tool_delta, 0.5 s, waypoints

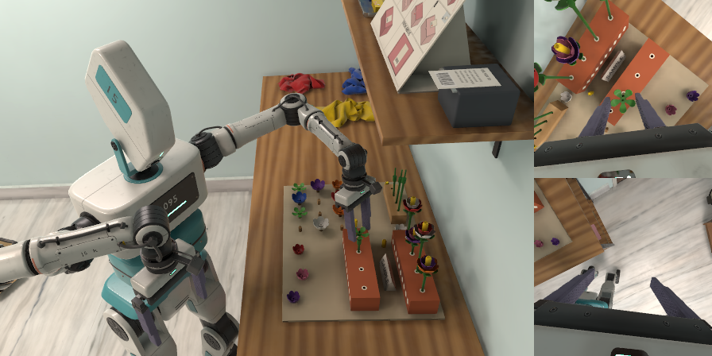R -250 824 608, 0 100 0, -59 0 -81, 128. L 201 1007 1013, 10 99 -10, -74 0 -68, 56. Base. Camera 1164, -5 61 79, 100 8 0

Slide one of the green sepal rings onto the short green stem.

R500500500 L497500512500500500497 B500500500
